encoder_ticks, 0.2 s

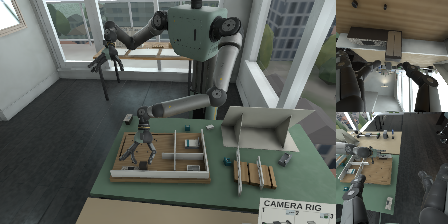R joints 8 55 16 128 -73 -2 166, 520 -249 416, 59 61 -53, 72 -69 0, 125, tips 0 -72 146, 23 103 129, 0 70 147, -23 102 130. L joints 45 19 -68 74 -9 -82 14, 693 176 121, 57 45 -69, -64 77 -1, 48, tips 0 34 145, 23 -99 133, 0 -32 146, -23 -100 131. Torso joints 930. Base. Camera 1057 698 868, -59 -55 -59, -67 74 -3
2138,2676,2232,3510,1222,2025,3937,125,0,-72,146,23,103,129,0,70,147,-23,102,130,2554,2269,1280,2887,1949,1111,2209,48,0,34,145,23,-99,133,0,-32,146,-23,-100,131,930,0,0,2048

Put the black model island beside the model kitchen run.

2142,2723,2189,3466,1248,2097,3877,107,0,-62,145,23,103,129,0,60,146,-23,103,129,2551,2285,1327,2938,1923,1078,2185,49,0,34,144,23,-103,129,0,-32,146,-23,-103,129,932,0,0,2048
